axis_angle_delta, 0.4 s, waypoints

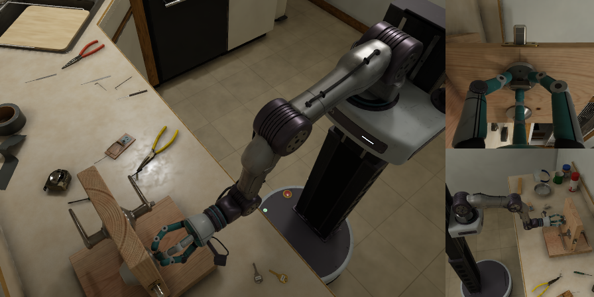R 660 -6 171, 100 -1 -1, 0 -50 86, 28, tips 0 -21 123, 18 10 123, -18 10 123. Camera 690 249 876, -35 -46 -81, -80 60 1

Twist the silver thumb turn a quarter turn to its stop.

position: 0.0 0.0 0.0; rotation: 0.21 0.41 0.89 0.4; gripper: 1.7; thumb: 0.0 0.6 0.0; index: -0.4 -0.2 0.0; middle: 0.5 -0.4 0.0
